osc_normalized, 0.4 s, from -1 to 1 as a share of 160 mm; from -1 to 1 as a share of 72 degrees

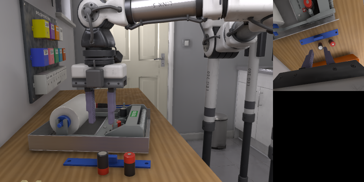R 707 94 125, -1 -1 -100, -82 57 0, 34. Base. Camera 861 564 278, -45 -87 -19, -89 46 -1

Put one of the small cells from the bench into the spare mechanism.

[0.027, 0.099, -0.230, -0.002, -0.003, 0.030, 0.39, 0.000, 0.000, 0.000]
